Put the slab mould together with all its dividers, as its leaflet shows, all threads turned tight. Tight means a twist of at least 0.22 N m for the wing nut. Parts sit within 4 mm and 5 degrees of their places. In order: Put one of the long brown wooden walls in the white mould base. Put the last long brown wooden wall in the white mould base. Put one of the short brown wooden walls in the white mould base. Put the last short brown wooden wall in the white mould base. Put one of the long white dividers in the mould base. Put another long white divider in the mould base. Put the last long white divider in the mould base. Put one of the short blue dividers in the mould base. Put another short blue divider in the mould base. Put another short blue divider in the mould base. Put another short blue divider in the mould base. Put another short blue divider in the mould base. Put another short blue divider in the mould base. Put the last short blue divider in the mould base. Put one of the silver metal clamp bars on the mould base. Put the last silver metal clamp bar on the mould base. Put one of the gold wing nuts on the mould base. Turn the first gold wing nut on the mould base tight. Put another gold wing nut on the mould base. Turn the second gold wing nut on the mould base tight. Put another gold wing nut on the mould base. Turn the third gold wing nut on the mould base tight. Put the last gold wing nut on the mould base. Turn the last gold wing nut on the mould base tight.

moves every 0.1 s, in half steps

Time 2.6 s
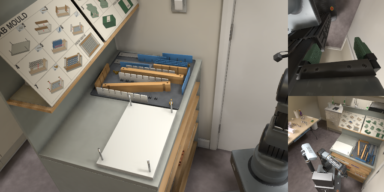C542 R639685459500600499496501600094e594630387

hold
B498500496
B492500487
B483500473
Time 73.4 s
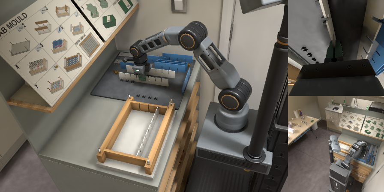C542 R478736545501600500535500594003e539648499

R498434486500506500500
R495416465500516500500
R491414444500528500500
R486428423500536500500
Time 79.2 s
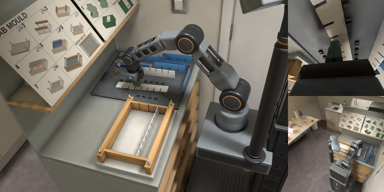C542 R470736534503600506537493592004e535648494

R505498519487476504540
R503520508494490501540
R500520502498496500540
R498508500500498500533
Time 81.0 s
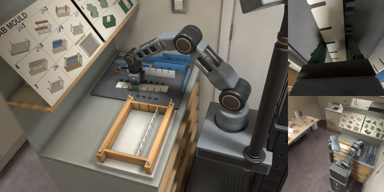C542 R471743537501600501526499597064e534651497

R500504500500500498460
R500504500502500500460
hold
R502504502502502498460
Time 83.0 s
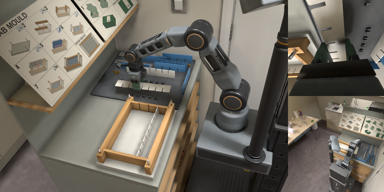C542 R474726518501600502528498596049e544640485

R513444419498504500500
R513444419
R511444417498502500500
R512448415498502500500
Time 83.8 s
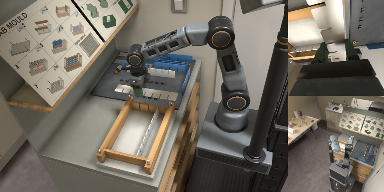C542 R479706482500600501533499595049e560631471

R502572486
R500578500
R500558500
R500532500
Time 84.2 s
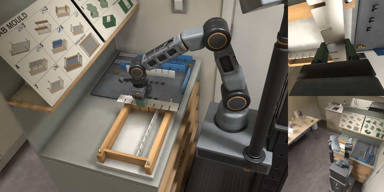C542 R480720480501600500533500595049e556633471

hold
hold
hold
hold
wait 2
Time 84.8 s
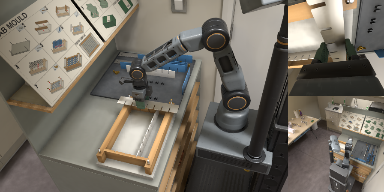C542 R480721480500600500533500595049e555633471

R500502500500502500500
R500504500
R500510500
R500514500
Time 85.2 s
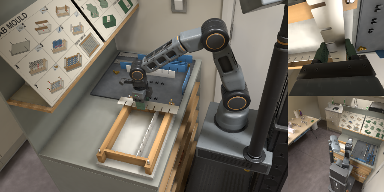C542 R480723480500600500533500594049e555633471

R500514500
R502510500
hold
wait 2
R498500500500500500513
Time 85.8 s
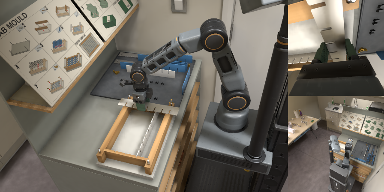C542 R480725480500600500533500594049e554633472

hold
hold
hold
hold
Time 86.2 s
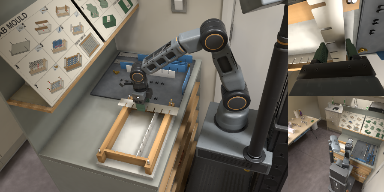C542 R480725480500600500533500594057e554633471

hold
hold
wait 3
R500472498506500497500
R501446494519500493460
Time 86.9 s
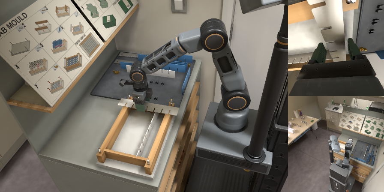C542 R480723480501600502533498594062e554633471

R504456484540500485460
R503484476560500478460
R502504474568500475500
R502514472570500475464
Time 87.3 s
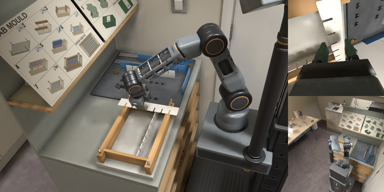C542 R480717475515590541530456585044e549635464

R502518472568500475500
R500518470568500475500
R502514474557500480500
R503510480543500484500
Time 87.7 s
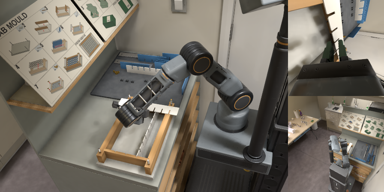C542 R480720470527560576520420556017e534646453

R501504490523500491500
R500502498
hold
hold
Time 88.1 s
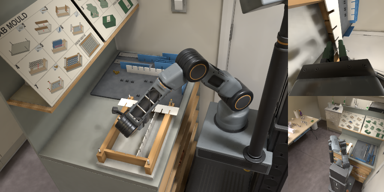C542 R481721468530546584515411543017e531649450

hold
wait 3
R500500502
R504508515
R510516528
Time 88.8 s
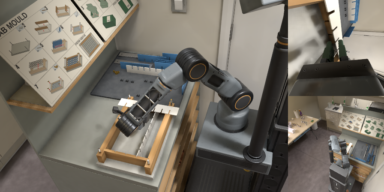C542 R481722470530546584515411544017e531649450

R514518534
R512516532
R509514523
R506508515
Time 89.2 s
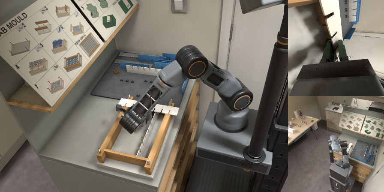C542 R483726476530546583515411544017e532648453

hold
hold
R500500500500500500483
hold
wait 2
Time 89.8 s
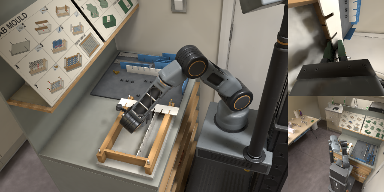C542 R484726477530546584515411544012e532648453

hold
hold
hold
R500500502
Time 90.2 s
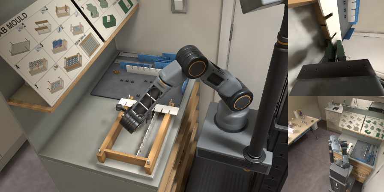C542 R484725476530545584515411543010e532648453

R502494502
R501490504
R501490506
R501492506
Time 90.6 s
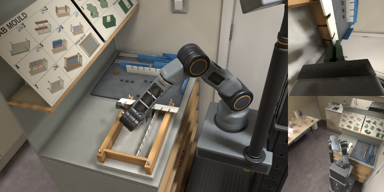C542 R484722477530545584515411543004e533646454

R501494504
R502498502
hold
R500500502
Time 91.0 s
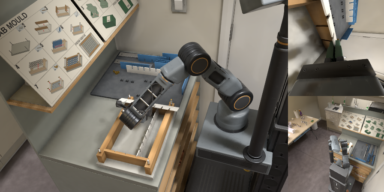C542 R484721478530546584515411543003e534646454

hold
hold
hold
R500470498498500498500
R499436496493498495500
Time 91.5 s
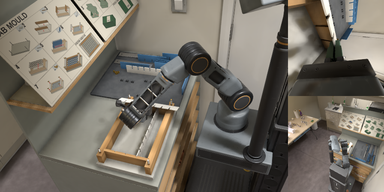C542 R484719478530546583514411544003e535645455

R496418487481490489500
R493416481468482482500
R490436472461476476500
R488462470457472476500
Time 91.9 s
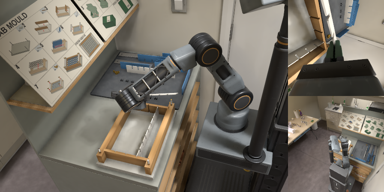C542 R483703474528558577501420560003e544638458

R486480468455466476500
R488492468455464478500
R488502468456462482500
R486508468458460484500
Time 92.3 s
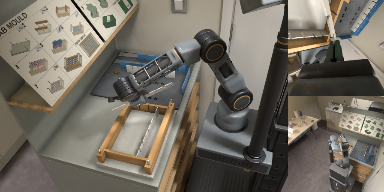C542 R480700466521579557466451580003e548636459

R486510466457458486500
R486510466457458488500
R488510466459456490500
R488510466460454495500
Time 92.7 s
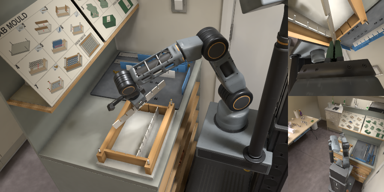C542 R477702459516591538440478577003e550635461

R488510466462452499500
R486514466464452501500
R486524466463452503500
R488536468467454506500
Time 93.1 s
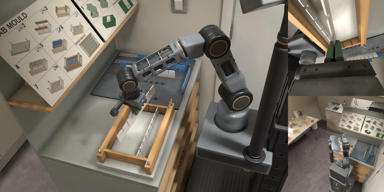C542 R474705452507599515416498554003e552634462

R493548479477466505500
R496554487487480504500
R497536495
hold
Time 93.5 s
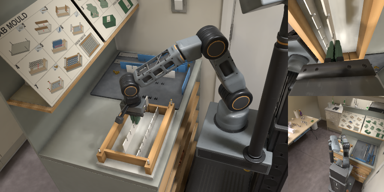C542 R473716447502600500406502534003e550635462

R502500500
hold
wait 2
R500500500498500500500
hold
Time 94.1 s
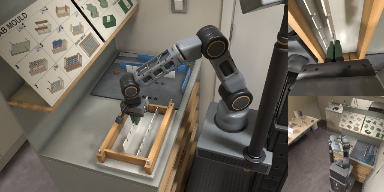C542 R473716447502600500406502534003e550635462

hold
hold
R502504498500498500500
R502510498
R500514500
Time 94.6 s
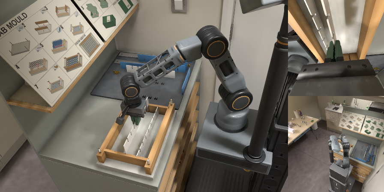C542 R473717447502600499406502533003e550635462

R500510500
hold
hold
hold
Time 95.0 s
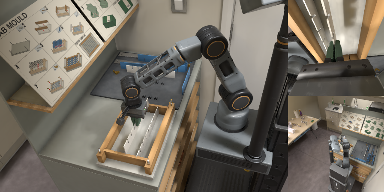C542 R473718447502600498406502533003e550635462

R500502502
hold
hold
R500492500
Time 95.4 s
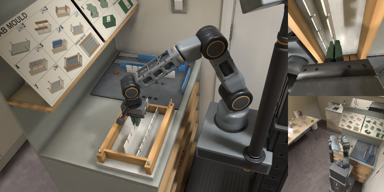C542 R473718447502600498406502533003e550635462

R500482500
R500484500
hold
hold
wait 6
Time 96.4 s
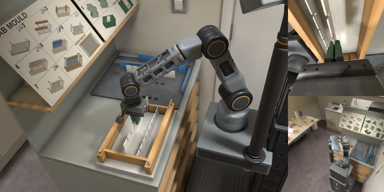C542 R473715447502600499406502533003e550635462

R500502500502500500500
R500504500502500498500
R500512500
R500516500
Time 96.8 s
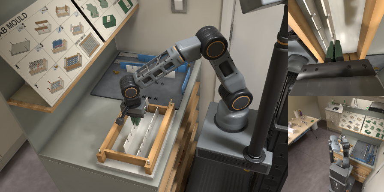C542 R473717447503600500406503533003e550635462

R500512500
hold
hold
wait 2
R500506500
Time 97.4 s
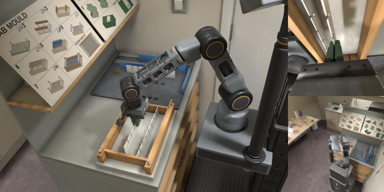C542 R473718447503600500406503533003e549635462

R502516500
R502526500
R500532500
R500536500
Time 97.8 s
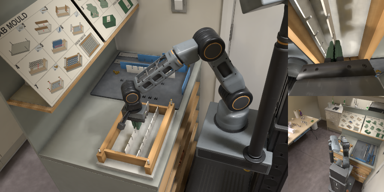C542 R473725447503600500406503533003e547636462

R500534500
R500526500
R500518500
R500508500
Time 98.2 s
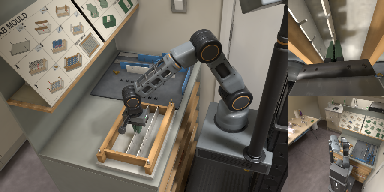C542 R473730447503600500406503533003e545637461

R500502502
R500502502502500500500
hold
hold
R500502500500500500511
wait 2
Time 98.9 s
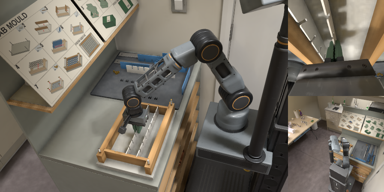C542 R473730447502600500406502533007e545637461

hold
hold
hold
hold
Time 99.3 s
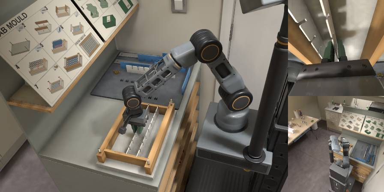C542 R473730447502600500406502533014e545637461

hold
hold
R500468502
R501440508500504500500
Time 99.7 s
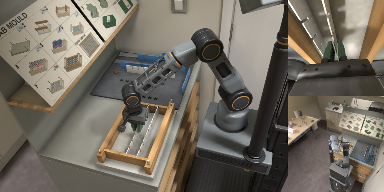C542 R473725448502600500406502534014e546637461

R508440542502516500500
R514458577502530500507
R517480599500540500500
R518498605500542500500
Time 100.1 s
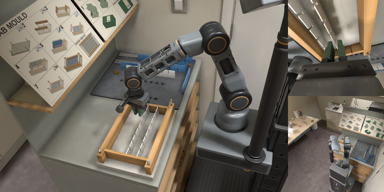C542 R476718465502600500417502555015e553634467

R518508607502544500500
R520508606502544500500
R520510608500544500500
R518510607500542500500
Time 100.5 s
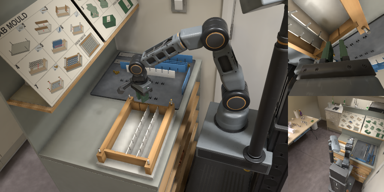C542 R480719489502600499439501580021e555633473

R518510607502542500500
R518508607502544500500
R519508610502544500500
R519508610502544500500
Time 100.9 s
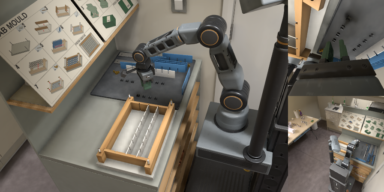C542 R484721510501600500465501594021e554634480

R518510607502544500500
R518510607502542500500
R517510609502544500500
R517508609500544500500
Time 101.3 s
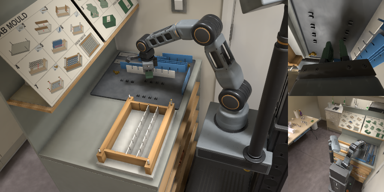C542 R488723533501600500498500600021e551637489

R518508605500542500500
R518510603502542500500
R514514587502536500500
R510516562502524500500
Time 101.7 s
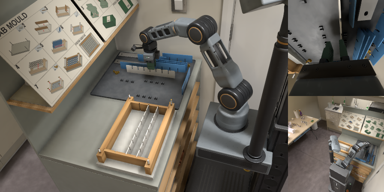C542 R492726557501600499530500595021e548643500

R506510533502512500500
hold
hold
R498500498500500500500
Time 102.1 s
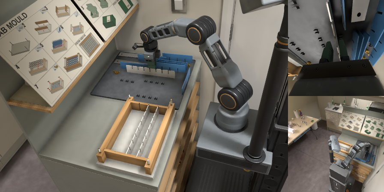C542 R493727559501600500533500594021e548644503

hold
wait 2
R500506500
R500514500
R500532502
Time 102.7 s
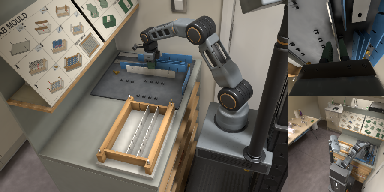C542 R493728559501600500533500594021e547645503

R500548502
R500542500
R500524500
R500512500
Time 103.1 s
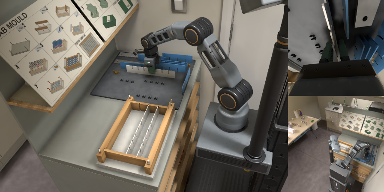C542 R493736559501600500533500594021e545647505

hold
hold
R500498498500500500480
hold
R500500500
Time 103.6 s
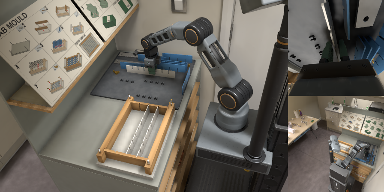C542 R493737559501600500533500594021e545647505

hold
hold
hold
hold
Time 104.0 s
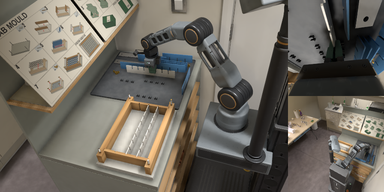C542 R493737559501600500533500594003e545647505

hold
hold
hold
R499472496500498500500
R497442490500496500500
